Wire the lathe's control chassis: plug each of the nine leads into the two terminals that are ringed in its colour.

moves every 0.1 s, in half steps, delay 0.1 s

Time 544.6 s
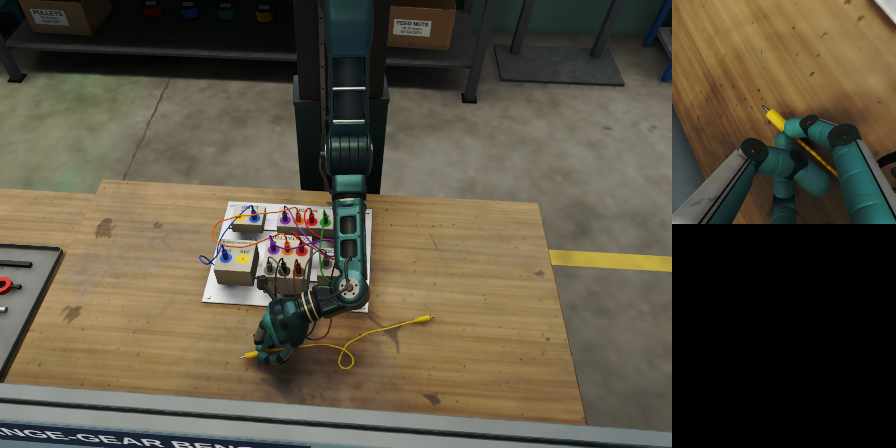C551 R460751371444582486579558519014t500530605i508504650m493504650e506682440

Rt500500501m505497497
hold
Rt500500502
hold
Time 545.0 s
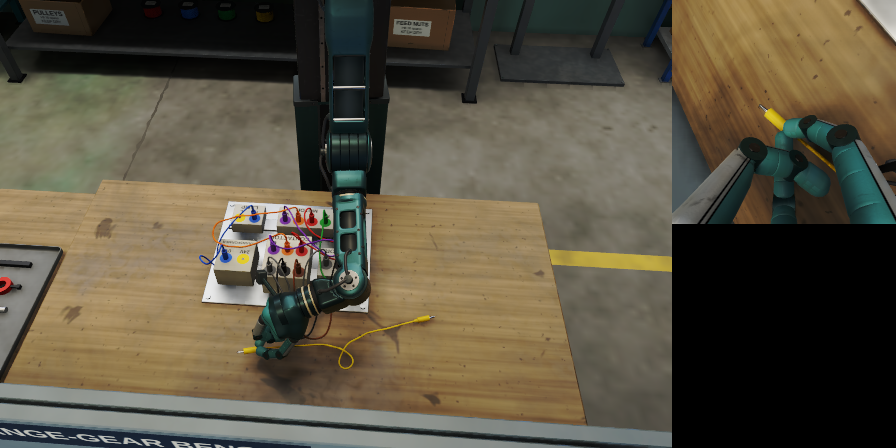C551 R460748371444582486579558519014t500530605i507504650m493504650e506683442

hold
hold
hold
hold
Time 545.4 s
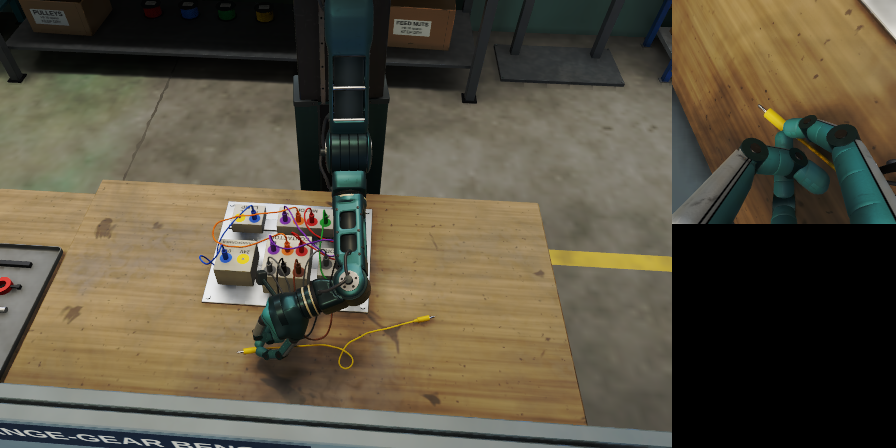C551 R460748371444582486579558519014t500529607i507504650m493504650e506683442

hold
hold
hold
hold
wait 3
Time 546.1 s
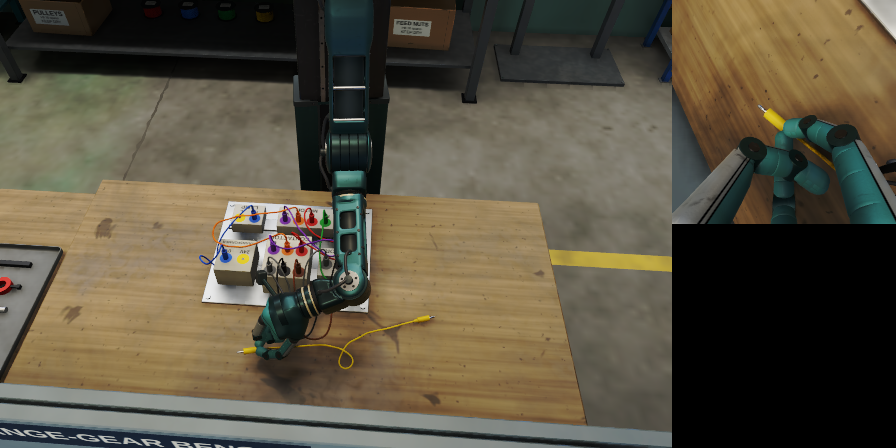C551 R460748371444582486579558519014t500530607i507504650m493504650e506683442

hold
hold
hold
R500484494500502500500
R497464488496504498500
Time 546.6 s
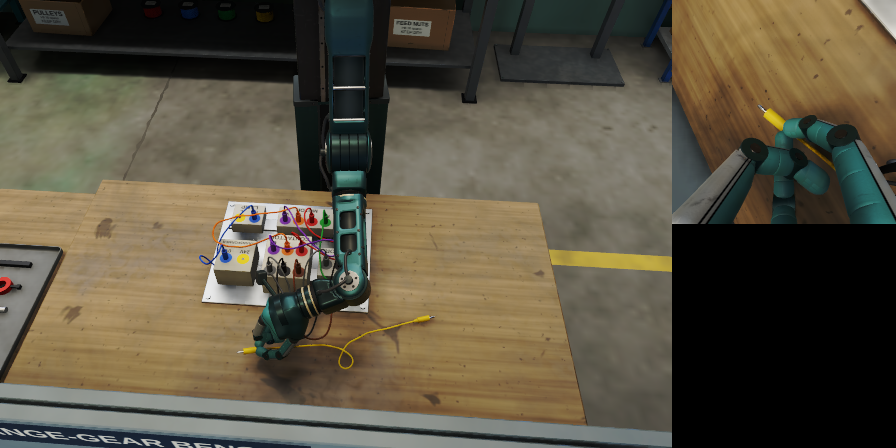C551 R460748371444582486579558519014t500530607i507504650m493504650e506683442

R488438477483510493500
R478420469471518486500
R469406462457528481500
R465402460448532479500
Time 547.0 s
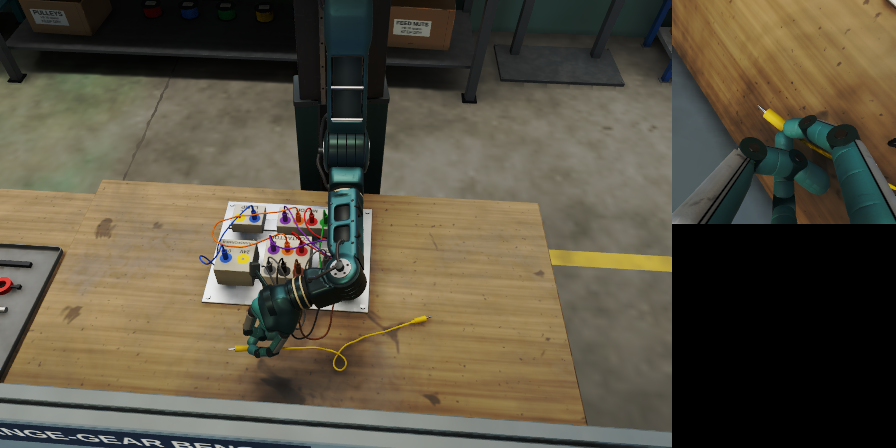C551 R457734365448583479585553503014t500530607i507504650m493504650e505683443

R465400460442536478500
R467404462438540476500
R467410464436542476500
R466412466436542478500
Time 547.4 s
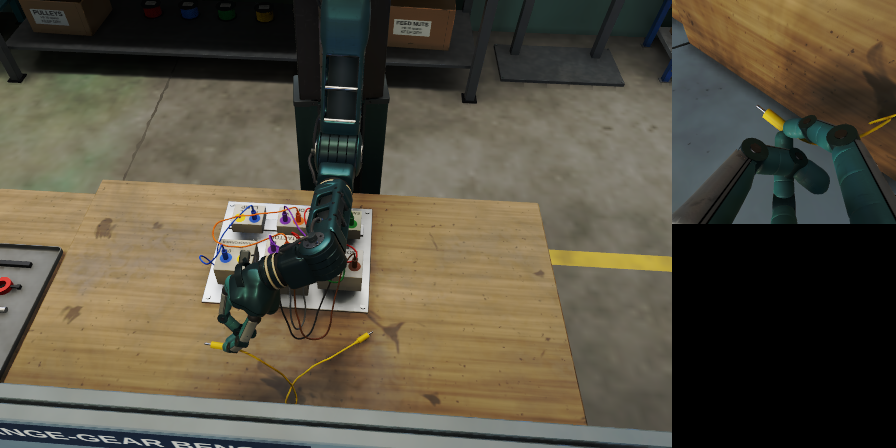C551 R450713356454578457587530460014t500529607i507504650m493504650e501682440

R464418470436540478500
R462418471436540478500
R460420475436542478500
R460422477436542478500
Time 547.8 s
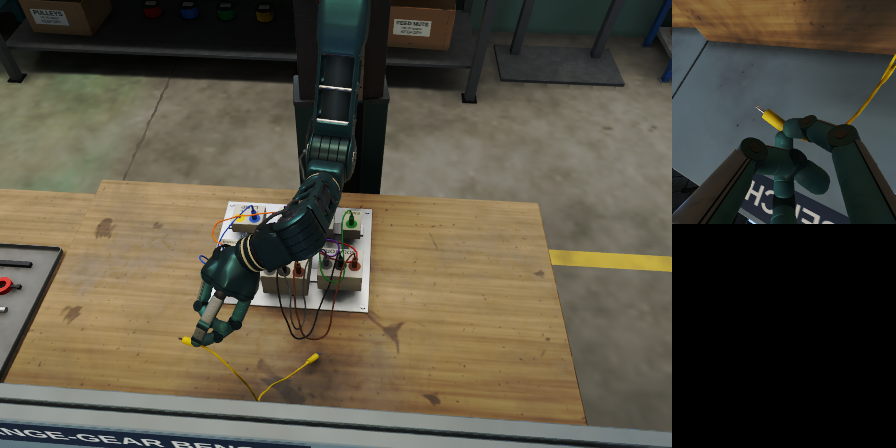C551 R442695349450561439572490431014t500530607i507504650m493504650e497679435

R458422479436542478500
R455422481438542478500
R451420481438542478500
R447418484436542478500
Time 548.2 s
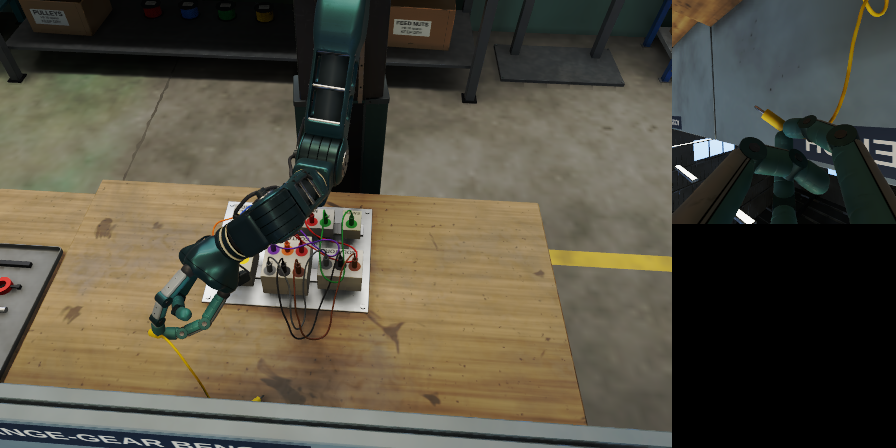C551 R433678345438540433544447428014t500529607i507504650m493504650e493675429

R441414486436542478500t500500498
R437412486438540478500
R435412488440538478500
R433410491444536478500
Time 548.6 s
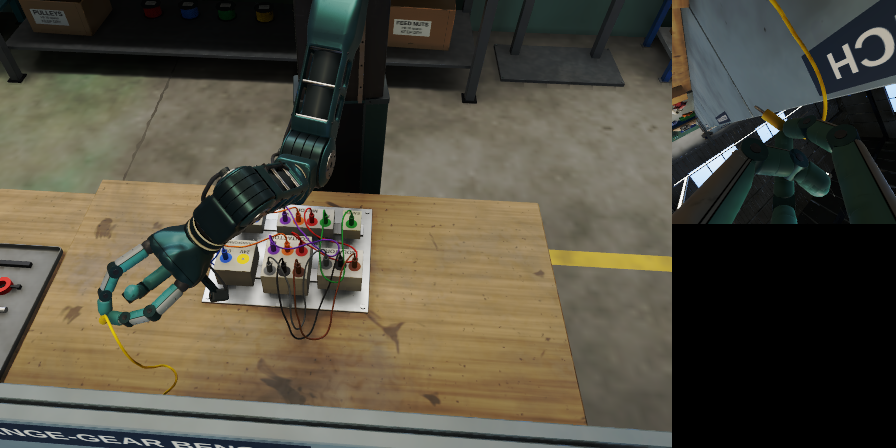C551 R420660342423522440514414451014t500530605i507504650m493504650e487668421

R433410491450530479500
R433410491455526481500
R433414493463522485500
R439420492471518488500
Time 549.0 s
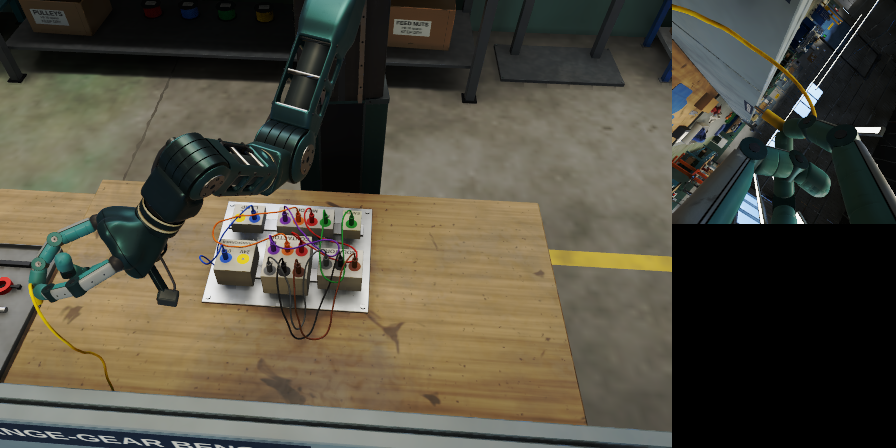C551 R406641340414515451492402483014t500530605i507504650m493504650e477656414

R453438493483510493500
R470458496
R486480499
hold
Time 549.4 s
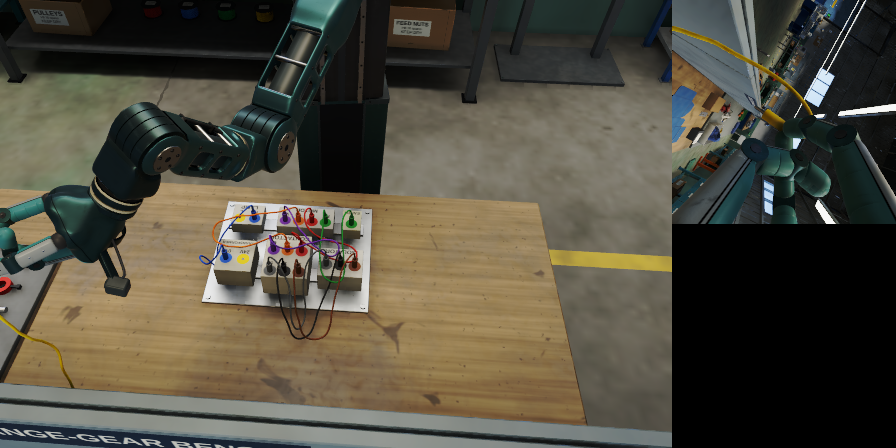C551 R396629339412514455487401494014t500529605i507504650m493504650e470645409

hold
hold
hold
hold
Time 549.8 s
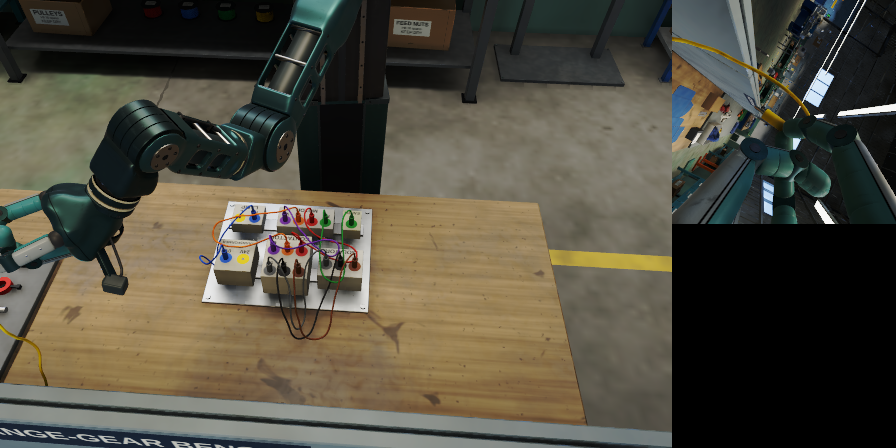C551 R396629339412514455487401494014t500530605i507504650m493504650e470644409

hold
hold
hold
hold
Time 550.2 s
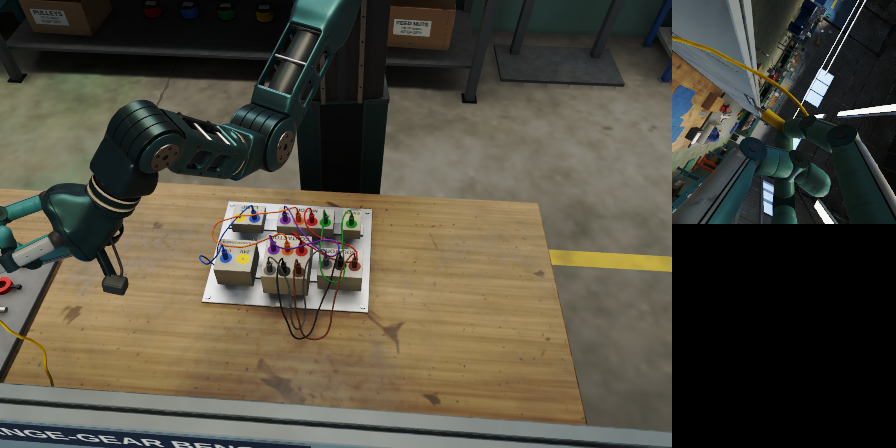C551 R396629339412514455487401494014t500529605i507504650m493504650e470644409

hold
hold
hold
hold
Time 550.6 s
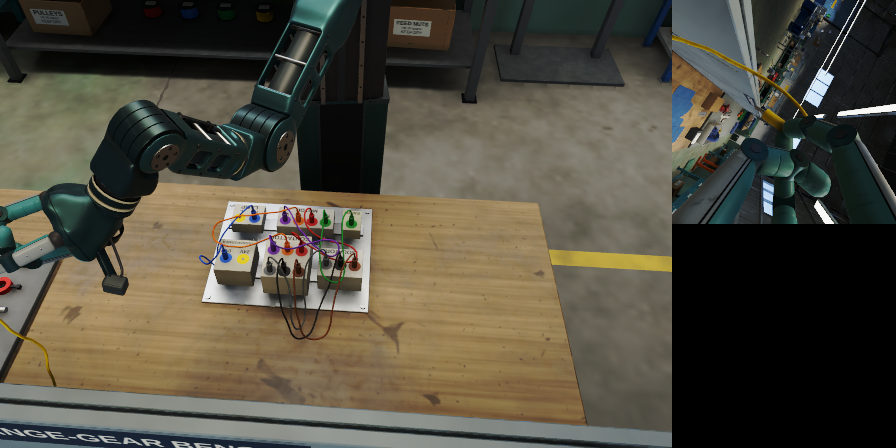C551 R396629339412514455487401494014t500530605i507504650m493504650e470644409

hold
hold
hold
hold
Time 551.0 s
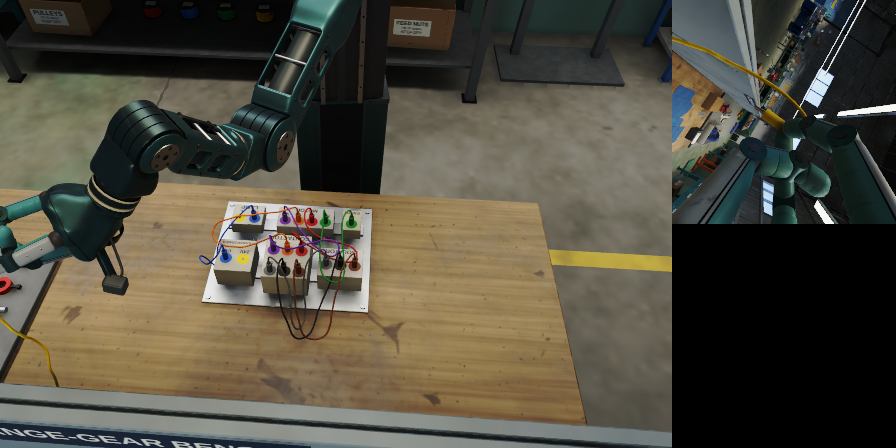C551 R396629339412514455487401494014t500530605i507504650m493504650e470644409

hold
hold
hold
hold
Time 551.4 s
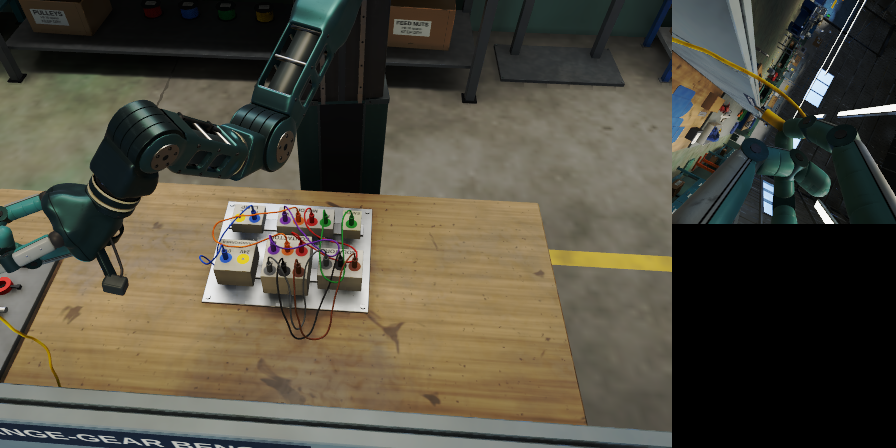C551 R396629339412514455487401494014t500529605i507504650m493504650e470644409

hold
hold
hold
hold
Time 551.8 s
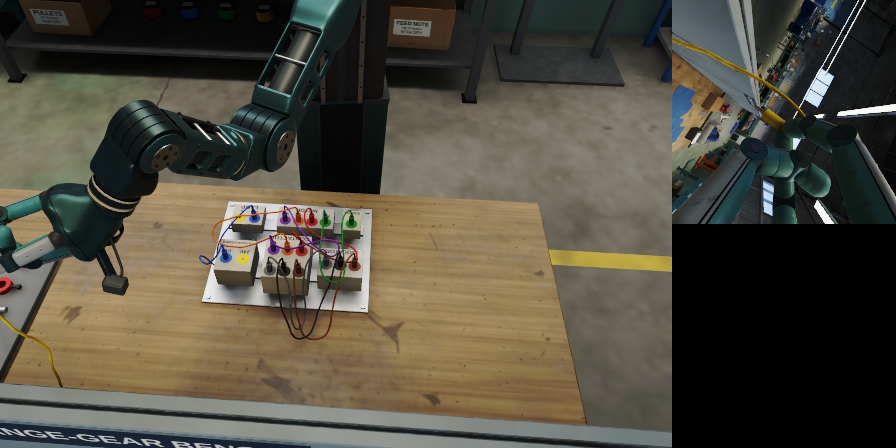C551 R396629339412514455487401494014t500530605i507504650m493504650e470644409

hold
hold
hold
hold
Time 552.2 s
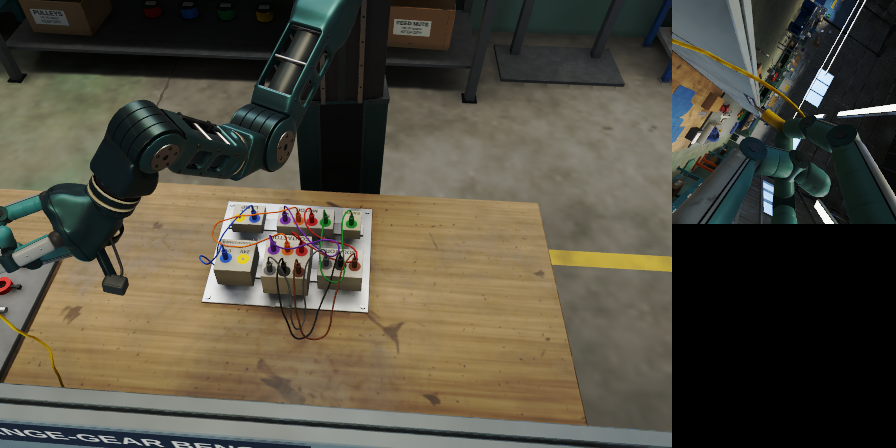C551 R396629339412514455487401494014t500529605i507504650m493504650e470644409

hold
hold
hold
hold
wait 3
